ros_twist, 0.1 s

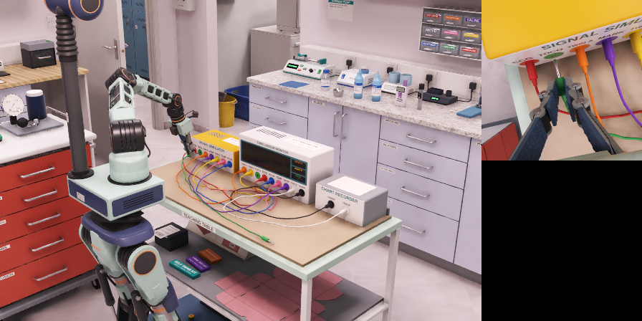R 607 399 74, 34 1 -94, 0 -100 -2, 12. Base. Camera -983 -1633 1036, 64 68 -36, 73 -69 0

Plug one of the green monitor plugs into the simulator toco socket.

twist: {linear: {x: 0.018, y: -0.003, z: -0.005}, angular: {x: 0.00, y: 0.00, z: 0.00}}
gripper: {position: 0.000}
cmd_vel: {linear: {x: 0.000, y: 0.000}, angular: {z: 0.00}}
